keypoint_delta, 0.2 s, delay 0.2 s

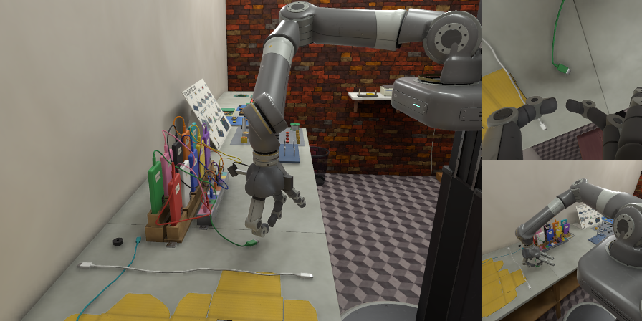R 61 470 803, 4 100 5, 55 -7 83, 13, tips 0 -19 158, 30 125 157, 0 17 160, -30 125 157. Base. Camera 1338, 0 34 94, 100 1 0

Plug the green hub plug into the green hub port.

R495502502498501494498500509t500497500m500503500r500500500 B500500500
